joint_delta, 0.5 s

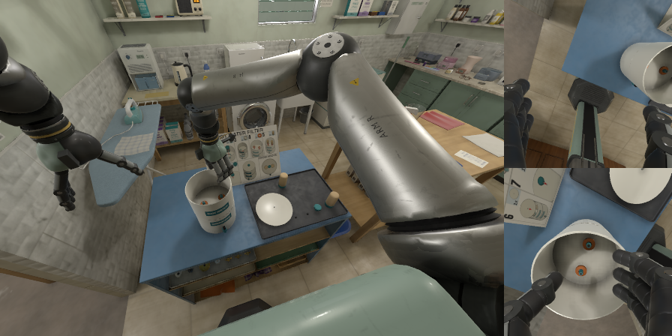R joints 113 3 -118 77 -69 28 -48, 584 -10 1154, 1 -1 -100, -86 -52 0, 58, tips 0 -39 145, 23 37 147, 0 37 147, -23 37 146. L joints 145 40 -131 111 -75 36 -98, 484 262 1291, 0 0 -100, 35 -94 0, 126, tips 0 76 145, 23 -74 147, 0 -74 147, -23 -74 147. Torso joints 894. Base. Head -16 46. Camera 132 -18 1621, 67 -19 -72, -27 -96 0

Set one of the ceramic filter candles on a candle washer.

R483637426509534480359499t500501500i500501501m500500500r500500500 L501501500501500500499500
